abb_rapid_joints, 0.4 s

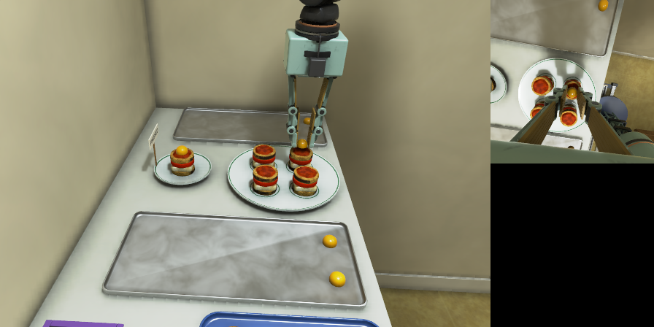R joints 43 33 121 0 26 46, 499 -436 96, 0 0 -100, -100 -3 0, 27. Torso joints 150. Camera 621 340 521, 2 -83 -55, -100 -4 3
MoveAbsJ [42.9,33.2,120.6,-0.1,26.3,45.7], vmax, fine, tool0;
g_MoveTo 27.4;
Set_torso [149.6];

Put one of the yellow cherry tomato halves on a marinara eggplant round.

MoveAbsJ [42.9,34.1,121.2,0.1,24.5,45.4], vmax, fine, tool0;
g_MoveTo 42.5;
